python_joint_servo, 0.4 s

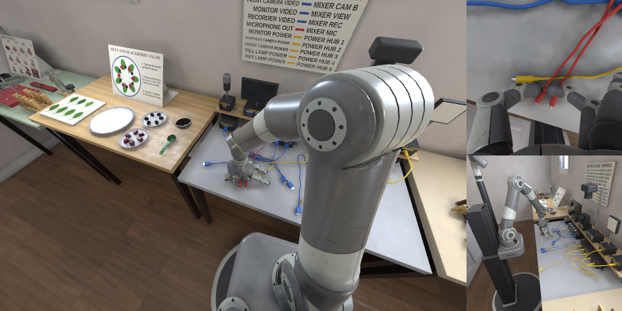R joints -28 19 12 126 -23 43 106, 397 249 4, 2 -5 -100, 36 -93 6, 11, tips 0 -19 158, 30 125 157, 0 16 159, -30 123 159. Torso joints 658. Base. Head 16 52. Camera 12 178 701, 59 17 -79, 28 -96 0
arm.servo_j([-0.481, 0.335, 0.211, 2.191, -0.397, 0.756, 1.851])
arm.gripper.move(0.011)
arm.move_thumb(0.000, -0.019, 0.158)
arm.move_index(0.030, 0.125, 0.157)
arm.move_middle(0.000, 0.016, 0.159)
arm.move_ring(-0.030, 0.123, 0.159)
torso.move(0.658)
base.move(0.000, 0.000, 0.000)
head.move(0.281, 0.906)

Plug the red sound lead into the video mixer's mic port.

arm.servo_j([-0.480, 0.334, 0.210, 2.196, -0.397, 0.751, 1.852])
arm.gripper.move(0.003)
arm.move_thumb(0.000, -0.014, 0.158)
arm.move_middle(0.000, 0.011, 0.160)
arm.move_ring(-0.030, 0.125, 0.156)
head.move(0.282, 0.906)
